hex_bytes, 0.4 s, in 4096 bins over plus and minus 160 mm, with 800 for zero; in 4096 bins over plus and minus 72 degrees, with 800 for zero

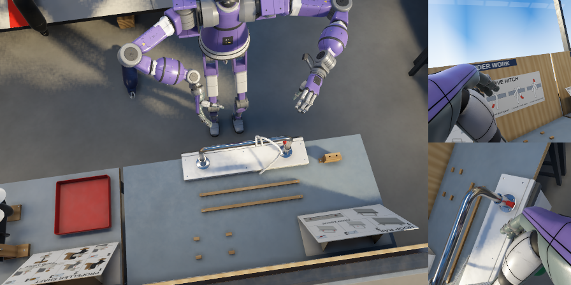R -38 1442 707, 84 34 -42, -52 71 -47, 96, tips 15 -12 123, 21 106 124, 4 106 125, -12 107 122. L 308 1253 672, -57 65 -51, 6 65 76, 96, tips 15 12 123, 21 -106 124, 4 -107 125, -13 -107 122. Base. Camera 1689, -3 93 37, 100 3 0

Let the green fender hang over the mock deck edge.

done
